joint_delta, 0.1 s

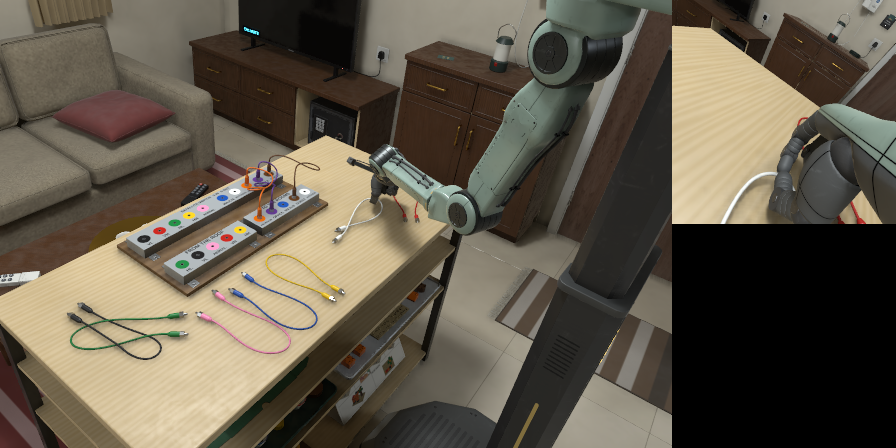R joints 19 10 78 -33 -63 69, 580 -265 19, 14 -2 -99, 22 -97 5, 0, tips 23 45 129, 27 61 131, 8 54 76, -13 52 68. Torso joints 766. Base. Camera -179 964 931, 49 -65 -58, -76 -64 9

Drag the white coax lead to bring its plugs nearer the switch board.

R508507464492532513501t500506497i500493496m500500500r500500500 B500500500
